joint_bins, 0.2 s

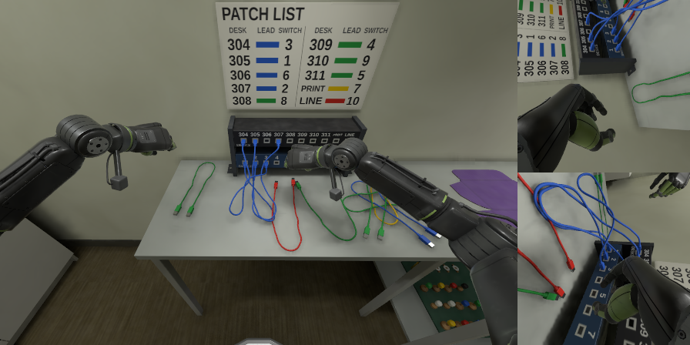R joints 62 41 -61 93 64 -45 -53, 624 -130 921, 70 -8 -71, 10 99 -1, 16, tips 15 25 124, 15 68 125, 6 44 74, -10 40 66, -21 39 59. L joints 61 60 -47 104 62 -56 -39, 593 298 1006, 63 32 -71, -46 89 -1, 15, tips 15 -26 124, 15 -68 125, 7 -43 74, -10 -40 66, -22 -39 59. Torso joints 374. Base. Head 0 42. Camera 107 0 1350, 75 0 -67, 0 -100 0

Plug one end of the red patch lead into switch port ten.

121 125 123 118 127 141 121 41 128 128 128 128 128 128 128 128 128 128 128 128 128 128 128 128 128 128 128 128 128 128 40 128 128 128 128 128 128 128 128 128 128 128 128 128 128 128 128 128 128 128 128 128
